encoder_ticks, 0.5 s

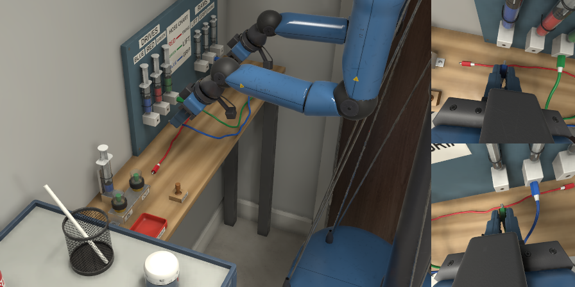R joints -17 -3 96 -12 -56 20, 546 -116 113, 63 1 -77, 0 -100 0, 13. L joints -2 -5 99 -2 -56 3, 543 203 114, 62 1 -78, 1 -100 0, 13. Torso joints 802. Base. Camera -79 1339 976, 33 -74 -59, -91 -41 -1
1856,2017,3145,1907,1409,2278,13,2020,1991,3179,2022,1411,2087,13,802,0,0,2048

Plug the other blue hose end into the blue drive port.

1876,2054,3100,1920,1421,2257,0,2025,2043,3131,2010,1383,2115,0,802,0,0,2048
